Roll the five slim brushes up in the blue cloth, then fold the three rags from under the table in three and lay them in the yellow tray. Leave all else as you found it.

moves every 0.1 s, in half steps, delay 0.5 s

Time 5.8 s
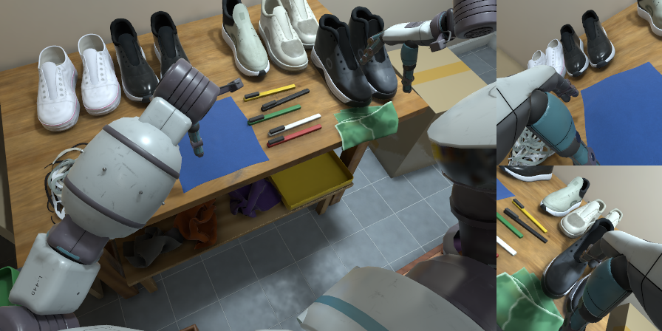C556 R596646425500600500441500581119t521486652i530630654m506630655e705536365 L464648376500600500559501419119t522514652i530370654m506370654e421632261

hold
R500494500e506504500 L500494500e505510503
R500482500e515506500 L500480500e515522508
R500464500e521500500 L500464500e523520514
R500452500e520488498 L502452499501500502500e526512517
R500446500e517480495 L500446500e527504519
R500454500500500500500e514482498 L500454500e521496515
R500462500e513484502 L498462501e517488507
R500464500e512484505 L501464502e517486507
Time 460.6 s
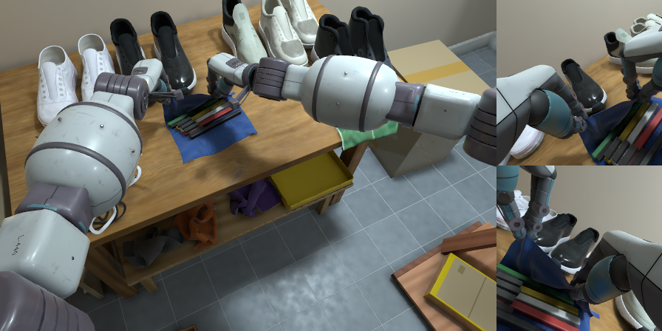C556 R481661426468591527445459573000t521548655i530563655m506560655e608598334 L449653410511595530517528405000t522448654i530433656m506440654e445586257

R505506515506480515500 L491518517493490504500
R504506513506478513500 L493518517493490504500
R505502515506480513500 L492516515492490502500
R503502511505484509500 L493512511495492504500
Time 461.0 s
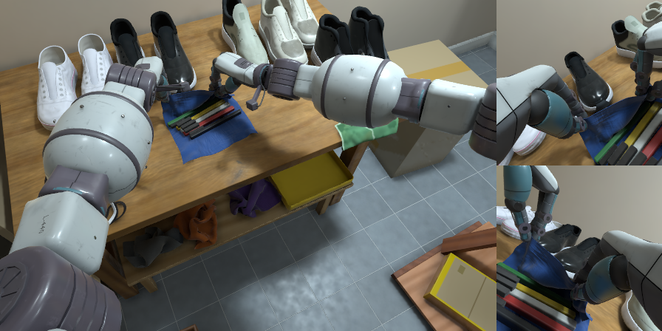C556 R482662430454585526439449561000t521547655i530562655m506560655e608593336 L446656414504597525525523406000t522448654i530433656m506440654e452586265

R504504507504490505500 L494510508497494503500
R504500505503494503500
hold
hold
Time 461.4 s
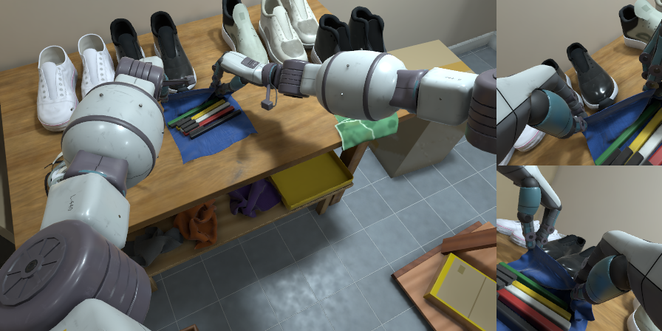C556 R482663432443579523437440550000t521547655i530562655m506560655e603590337 L445660417501598521531519407000t522448654i530433656m506440654e457586270

hold
L497500497t501488496i500509496m500501499
L498500494t500504499i500496499m499487501
L498498492t499522500i500478501m500474501
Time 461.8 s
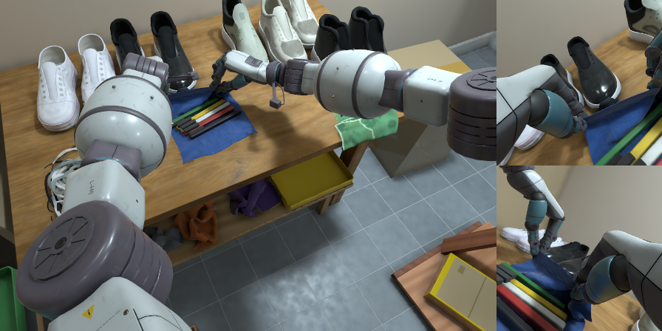C556 R482663434437575520436435542000t521547655i530562655m506560655e594590334 L444662419499598518535517408000t522448654i530433656m506440654e462585274

L500498492t499528501i499479500m500470501
L504496493t499524500i500481499
L505496494
L501490496498496501500t500504499
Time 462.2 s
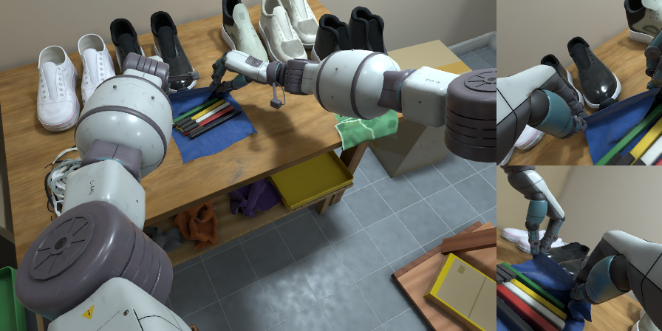C556 R482663434437575520436435542000t521547655i530562655m506560655e593590334 L444661419499598518535517408000t522447653i530432656m506439654e462585274

L498486494496492499500i500499500
L501482489494490500500e487484498
L501482483492486500500
L502488479492484500500
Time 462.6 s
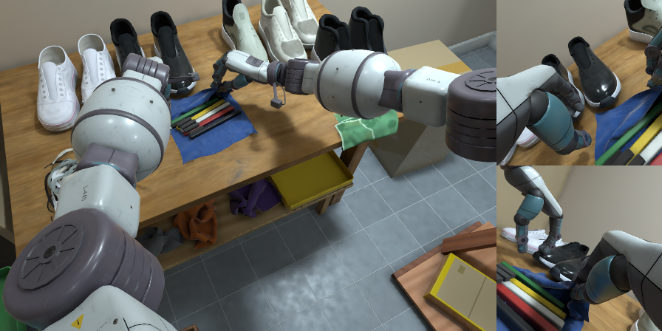C556 R482663434437575521436435542000t521547655i530562655m506560655e594590334 L445661418499598518535517408044t521474654i530410655m506409655e460585272

L501498475491484498500
L502508470491484498500
L503510474492486500500
L506516477492490500500
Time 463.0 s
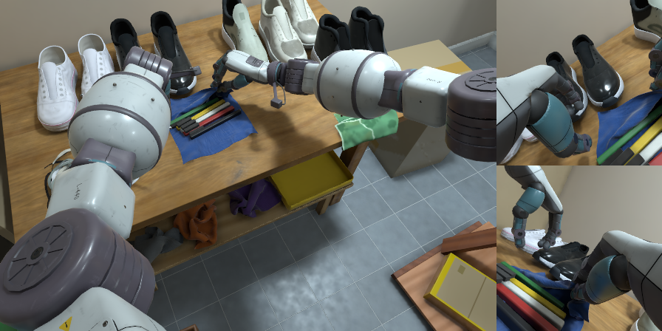C556 R482663434437575521436435542000t521547655i530562655m506560655e594590334 L444657415497599514542514410048t521476653i530408655m506408655e457583271

L505522482494492500500
L506528486496494499500
L505528490498496499500
L504522493
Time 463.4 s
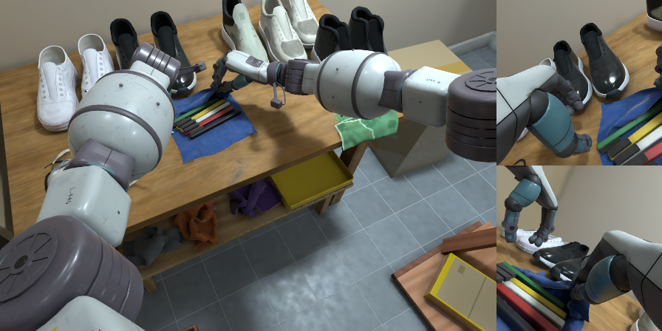C556 R482663434437575521436435542000t521547655i530562655m506560655e594591334 L445658410497600509551509415048t521476653i530408655m506408655e455583269

L503516495500498500500
hold
hold
hold
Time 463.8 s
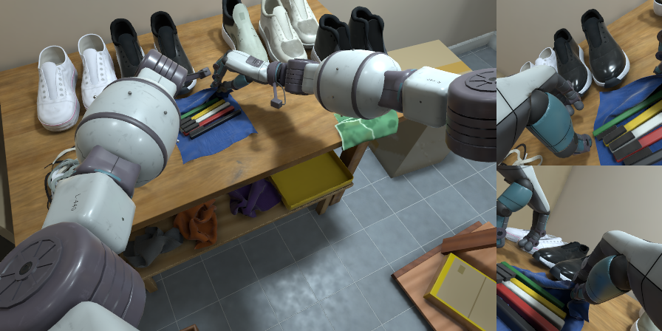C556 R482663434437575521436435542000t521547655i530562655m506560655e594591334 L446664406497600504556505417048t521476653i530408655m506408655e456586268

R499500502 L501502502498506499500t500497501i500503500m500503500
R497502503 L503506503498512499500t501496500m500502499
R493502504 L506508505498518499500t500499500i500501500
R491504505 L507510502497522497500t500498500i500501500m500501500
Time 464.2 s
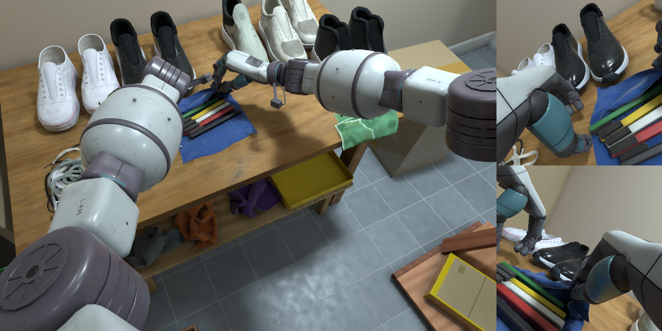C556 R482663434437575521436435542000t521547655i530562655m506560655e594590334 L446665405497600505557506418048t521476653i530408655m506408655e456587268

R492502507 L506508505497526497500t500501500
R491500505e452504479 L506508505495526497500t500499500
R492500502e468502484 L507508504495524497500t500501500e505492511
R497500503e485502492 L507508504498522499500t500500501e505492511
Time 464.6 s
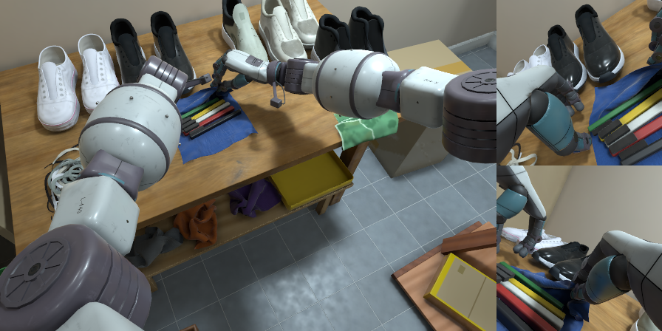C556 R482663435437575520436435542000t521547655i530562655m506560655e591591333 L447667406498600503550504414043t521473653i530410655m506410654e456587269

Re495500497 L503504503499516498500t500500501
Re499500498 Lt500499500
Re500500500 L499502498500500500500t500500499
Re500498500 L500500500
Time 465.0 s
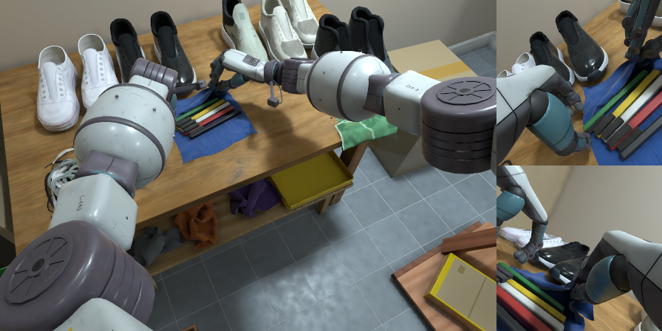C556 R480664436437575520436435542000t521547655i530562655m506560655e581591329 L448669406500600500533500406042t521473653i530411655m506410655e458586270

Re500500500
Re502500499
Re502500499
Re500500500
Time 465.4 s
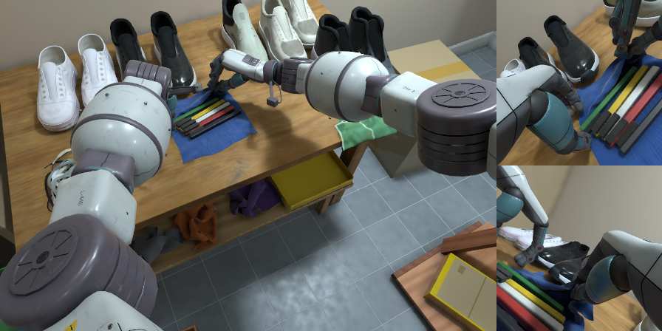C556 R480664436437575521436435542000t521547655i530562655m506560655e581592329 L449669407500600499527499404042t521473653i530411655m506410655e458586271

Re499500498
Re499500498
hold
hold
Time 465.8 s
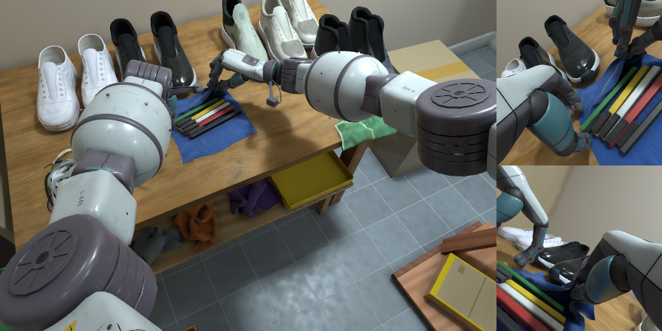C556 R480664436437575521436435542000t521547655i530562655m506560655e581592329 L449669407500600499527499404043t521474653i530411655m506410655e458586271

L499500502
R500500500 L496500507
L493500512
L492500515
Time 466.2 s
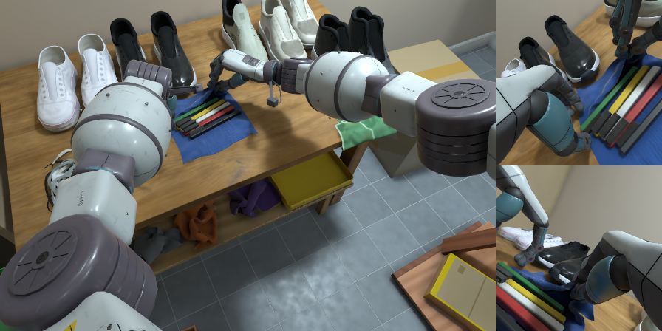C556 R480664436437575521436435542000t521547655i530562655m506560655e580592329 L449669407500600499527499404043t521474653i530411655m506410655e458586271

L491500513
L492498515
L492498515
L490498516
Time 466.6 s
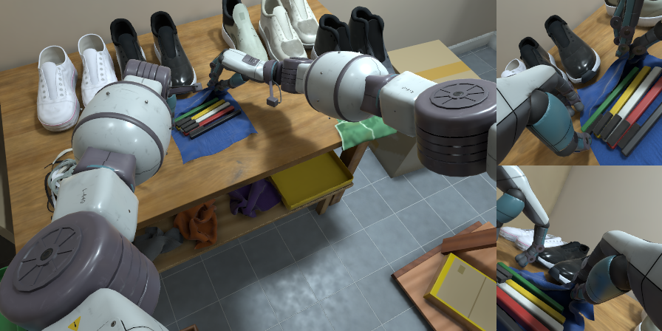C556 R480663436437575521436435542000t521547655i530562655m506560655e580592329 L448669408500600499527499404043t521474653i530411655m506410655e460585273

L493500512
L494500508
hold
hold
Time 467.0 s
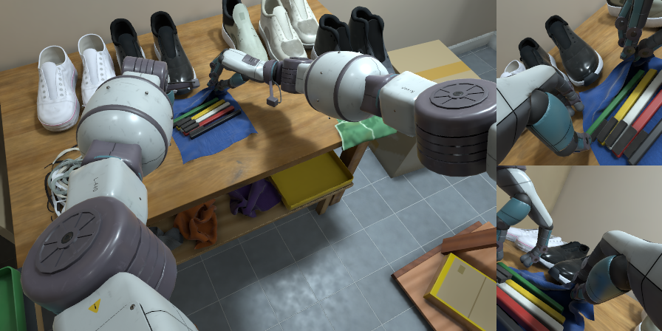C556 R480663436437575521436435542000t521547655i530562655m506560655e580592329 L447669411500600499527499404043t521474653i530411655m506410655e463585275

L500500500
hold
hold
L503500497498502501500
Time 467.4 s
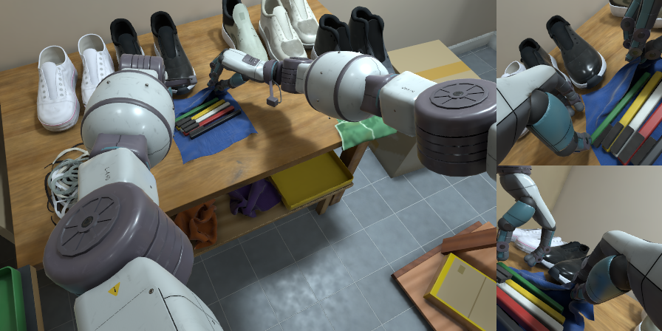C556 R480664436437575521436435542000t521547655i530562655m506560655e580592329 L445669413500600499527499404043t521474653i530411655m506410655e467584279

L506500492498504501500
L509498489498506499500
L510500484498506499500
L512498484499508498500
L511500482499508498500
L512504486499506498500
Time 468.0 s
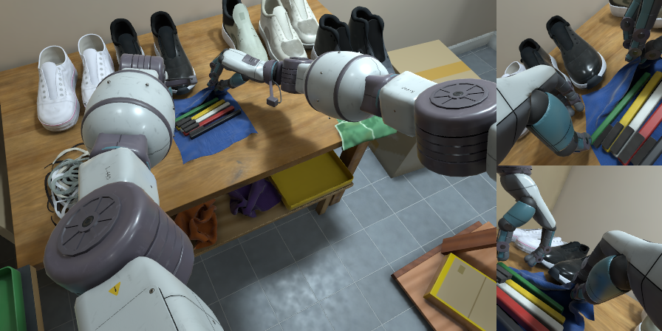C556 R480664436437575521436435542000t521547655i530562655m506560655e580592329 L446669413500600499526499403043t521474653i530411655m506410655e467584279

L509510489498504501500
L508516493
L503518497
L502516499
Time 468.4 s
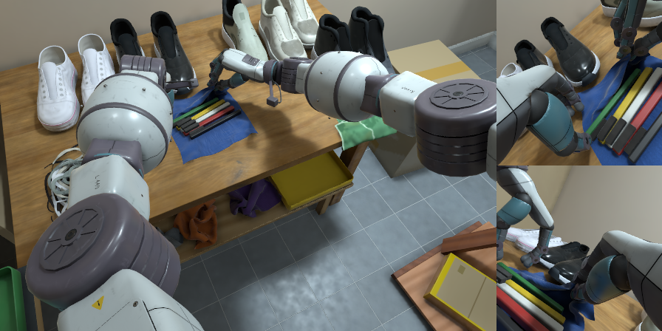C556 R480663436437575521436435542000t521547655i530562655m506560655e580592329 L448669410500600498522498402043t521474653i530411655m506410655e463585276

L500510500
L500504500
hold
hold
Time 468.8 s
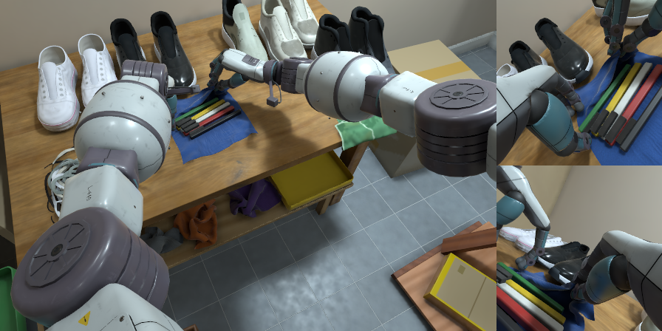C556 R480663436437575521436435542000t521547655i530562655m506560655e580592329 L450671407500600497519497402043t521474653i530411655m506410655e461587273

hold
hold
L497502503
L496502507
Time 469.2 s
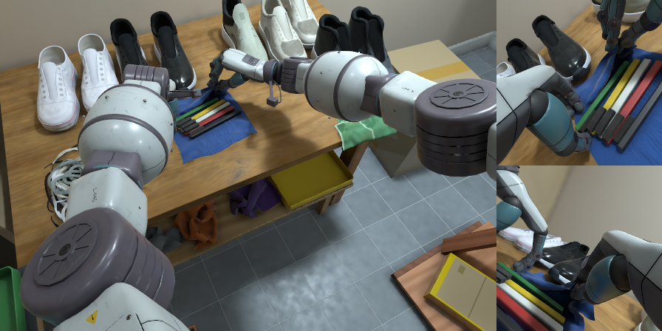C556 R480663436437575521436435542000t521547655i530562655m506560655e580591329 L450673407500600497519497402042t521474653i530411655m506410655e462587273

L493502512
L493502517i499498500
L493502517
L493502517500500500500
L493502517i500498501
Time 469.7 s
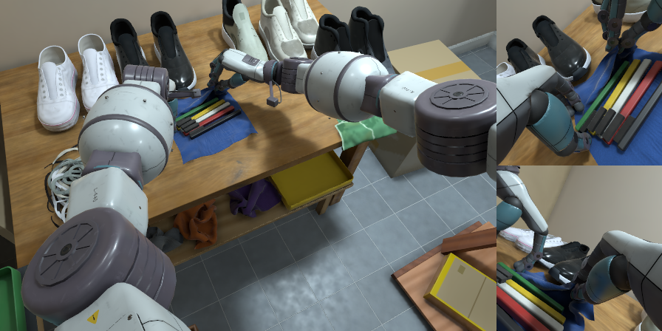C556 R480663436437575521436435542000t521547655i530562655m506560655e580592329 L449673408500600497518497402042t521474653i530412654m506410655e463587274

L492502515
L495502512
L496502507
L497502505i501497500
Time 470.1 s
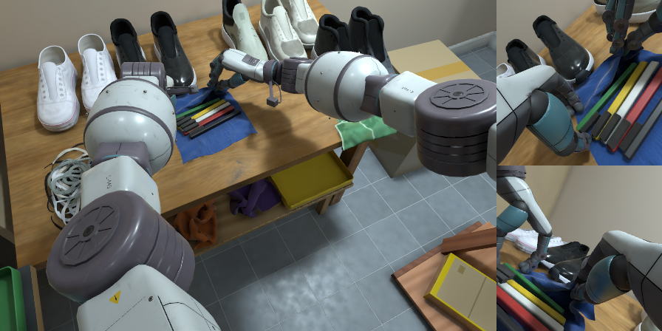C556 R480663436437575521436435542000t521547655i530562655m506560655e580592329 L448673411501600497518497402042t521474653i529412654m506410655e469586279

hold
hold
hold
L498500501504498501500t500497500i500503500m500504500
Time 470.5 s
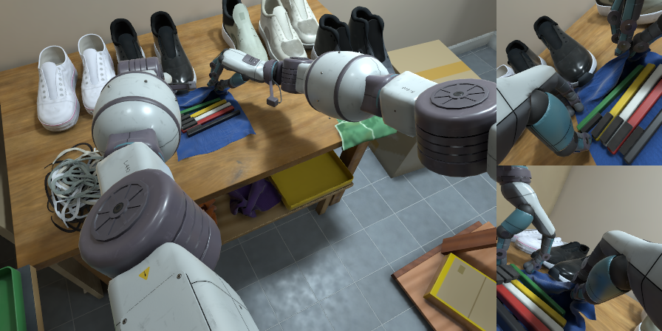C556 R480663436437575521436435542000t521547655i530562655m506560655e580592329 L447673414501600497518497402042t521474653i529412655m506410655e476584284

L499498496509496502500t500496500i500504500m500505500
L498498494511494503500i500505500m500505500e440516453
Re502500501 L501496496513492502500t500496500i500505500m500505500
L501498502509494502500i500504500m500503500
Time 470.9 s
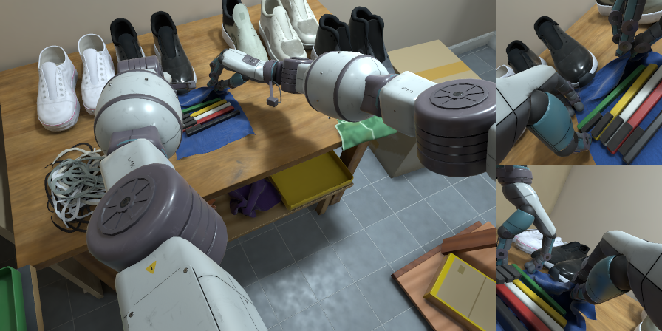C556 R480663436437575521436435542000t521547655i530562655m506560655e580592329 L447673414500600497518497402043t521474653i530411654m506410655e477583285

L498500507504494501500t500497500
L495502510500494500500t500499500m500501500
L495502510500494500500t500495499i500503499m500502499
L497500509500494500500t500499500i500501500m500500499
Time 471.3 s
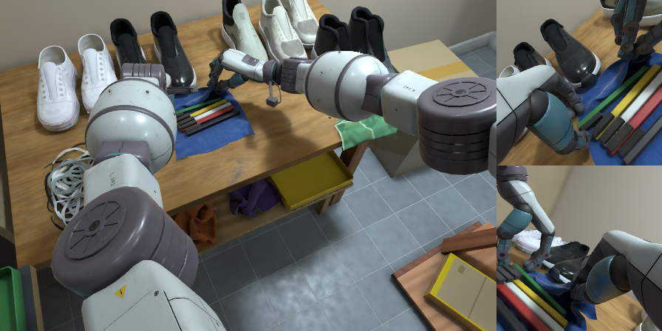C556 R480663436437575521436435542000t521547655i530562655m506560655e581591329 L446673414499600504522504402034t522470653i530415655m506416655e469586279

L495500506t500498500i500502500m500501500
L501500504500498500500t500494499i500504499m500502500
L506500505500498500500t500501500i500499500m500499500
L510500505498498501500t500502501
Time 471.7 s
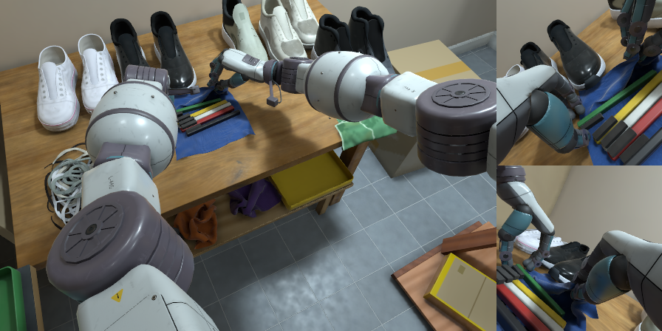C556 R480663436437575521436435542000t521547655i530562655m506560655e580592329 L446673415498600506526507404029t522467653i530418654m506418655e467586278

L510500505498498501500
L510500505498496501500
L507502504
L507500504499498498500
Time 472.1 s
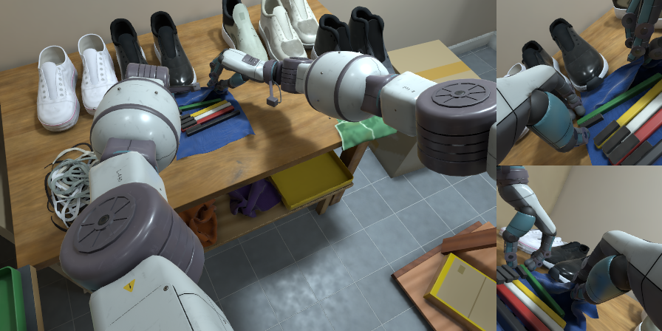C556 R480663436437575521436435542000t521547655i530562655m506560655e580592329 L445673416498600506529507405021t522463652i530422654m506420654e470585280

L505500503
L505500503
hold
hold
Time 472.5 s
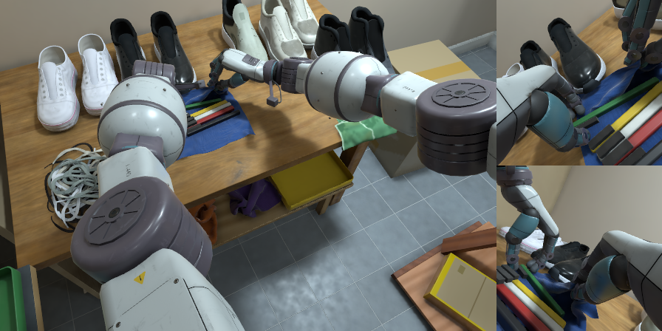C556 R480663436437575521436435542000t521547655i530562655m506560655e581592329 L448673417498600505531505405027t522466654i530419654m506418654e473585282

hold
L500500500498500501500
L501502502496502499500
L501502502493504498500
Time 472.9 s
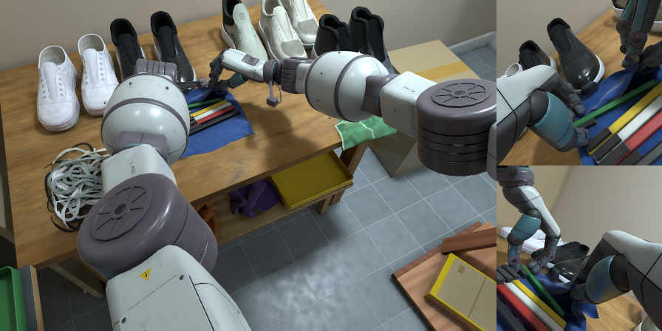C556 R480663436437575521436435542000t521547655i530562655m506560655e581592329 L449673418499600505531505405027t522466654i530419654m506418654e474585283

L502502501
hold
hold
hold
hold
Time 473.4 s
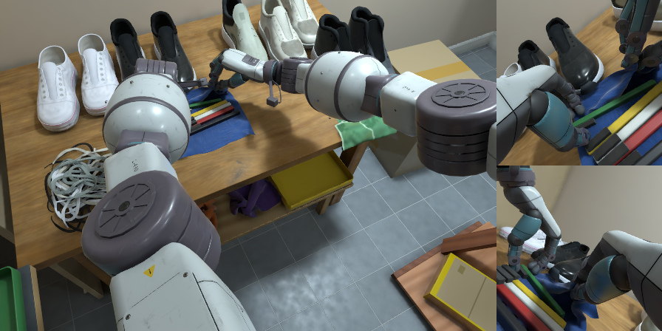C556 R480663436437575521436435542000t521547655i530562655m506560655e581592329 L449673418499600503531504405027t522466654i530419654m506418654e476584284

hold
L501502498t500497500m500501501
L503502495t500494500i500504501m500504501
Li500504500
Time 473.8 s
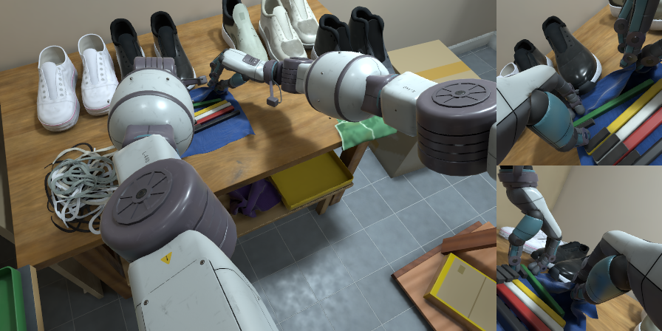C556 R480664436437575521436435542000t521547655i530562655m506560655e581592329 L449673418499600501530501405027t522466654i530419654m506418654e479583286

Lt500494500i500505500m500506500
Lt500494500i500506500m500506500
Lt500499499m500506499
Lt500494498i500503499m500503499
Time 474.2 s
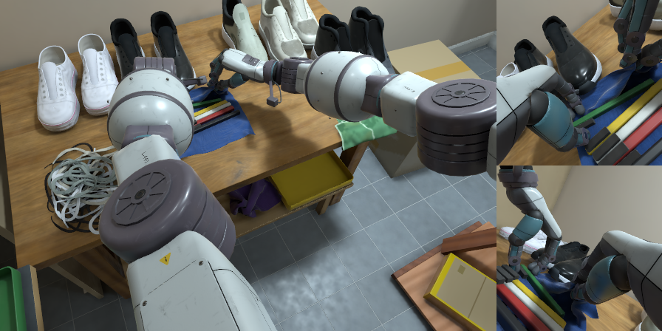C556 R480663436437575521436435542000t521547655i530562655m506560655e581592329 L449673418499600501530501405027t522466654i530419654m506418654e479583286

Lt501488497i499506498m500504498
Lt501483496i499508497m500505498
Lt501483496
hold
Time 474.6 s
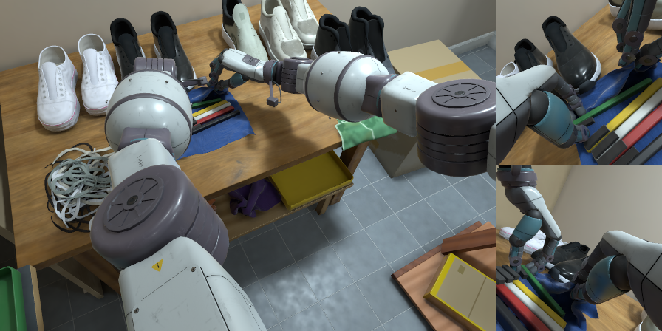C556 R480663436437575521436435542000t521547655i530562655m506560655e581592329 L449673417499600501530501405017t521461654i530423655m506423655e477584285

hold
L500498500i500509497
L500496500
L498490501
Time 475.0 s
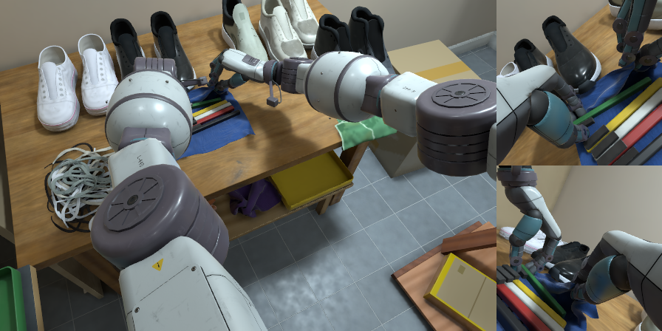C556 R480663436437575521436435542000t521547655i530562655m506560655e580592329 L449673417500600501530501405015t522461654i530425655m506425655e477584285

L500486500
L500486500
L500488500
L500488500
L500488500
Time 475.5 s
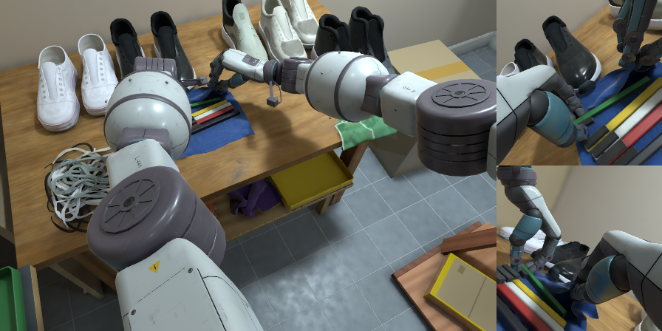C556 R480664436437575521436435542000t521547655i530562655m506560655e581592329 L449673417499600501530501405015t521460654i530425655m505425655e476584284

L500490500
L500492500
hold
hold
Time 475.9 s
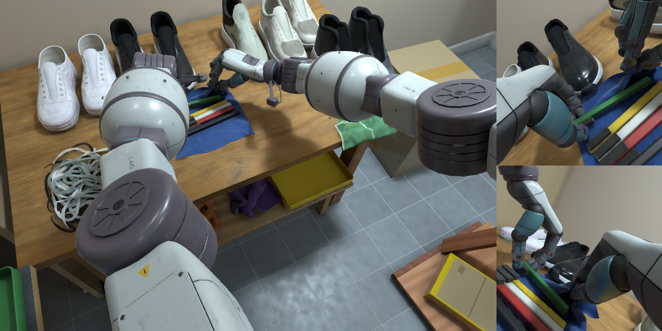C556 R480663436437575521436435542000t521547655i530562655m506560655e581592329 L449670417499600501530501405015t522460654i530425655m505425655e474583283

hold
L503500497498498501500
L506500492498496501500
L511498486500494500500
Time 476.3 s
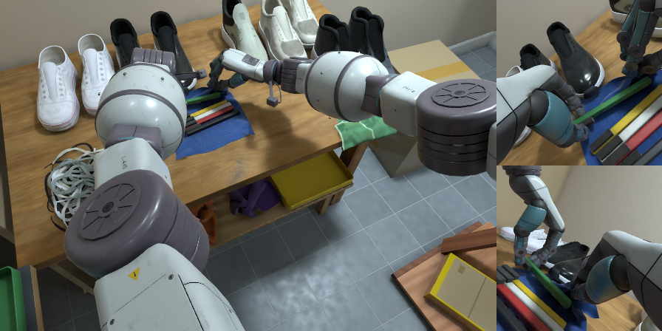C556 R480663436437575521436435542000t521547655i530562655m506560655e581592329 L449668417499600501530502405015t522460654i530425655m505425655e472583282

L512498484500490500500e466500479
Re500500500 L514498483501490502500e471498479
L514498483499490502500e476500482
Re495500497 L518500482498490501500e483502486
L516502485498488501500
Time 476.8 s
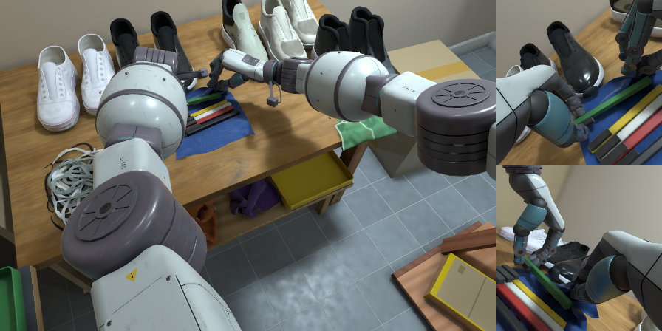C556 R480663436437575521436435542000t521547655i530562655m506560655e581592329 L450668417499600501531501405015t522460654i530425655m505425655e471583282

L519500488497488503500
L515502487497488503500
L512504492499492502500
L505506496499498502500
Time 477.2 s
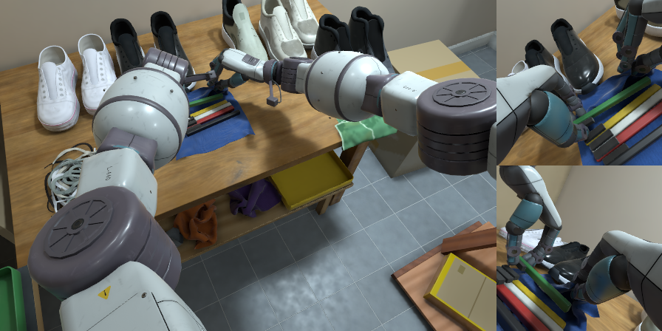C556 R480663436437575521436435542000t521547655i530562655m506560655e581591329 L453667412497600500539501408015t522460654i530425655m505425655e463583276

hold
hold
hold
hold
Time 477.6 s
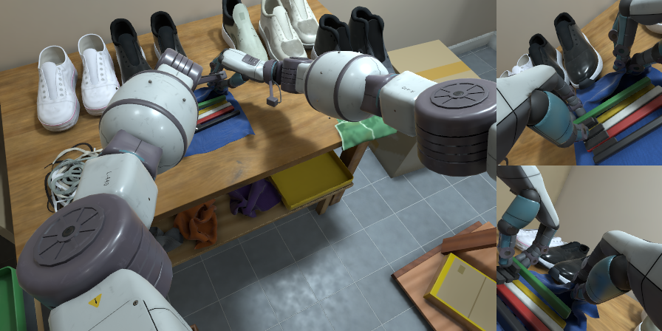C556 R480663436437575521436435542000t521547655i530562655m506560655e580592329 L456667410496600499546501411015t522460654i530425655m505425655e462584275

L500502500499500502500
L502502499
L502502499499502502500
L502502499497504503500
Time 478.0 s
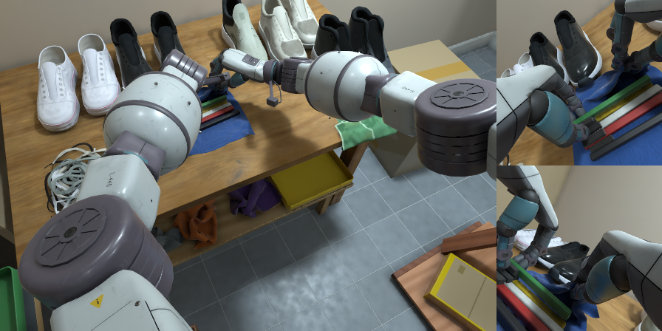C556 R480663436437575521436435542000t521547655i530562655m506560655e580592329 L457668409495600498547501412015t521460654i530425655m505425655e463584275

L502502499499502502500
hold
hold
hold
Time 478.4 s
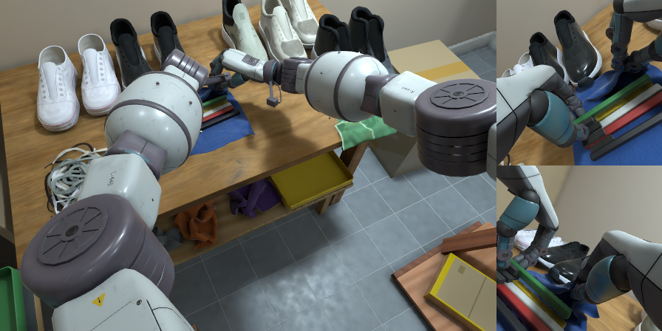C556 R480663436437575521436435542000t521547655i530562655m506560655e580592329 L457668409494600498547501412015t521460654i530424655m505425655e463584276

hold
L500502500t501489497i500507498m500505498
Lt500496499i500502499m500502499
Lt500501500i500499500m500499500
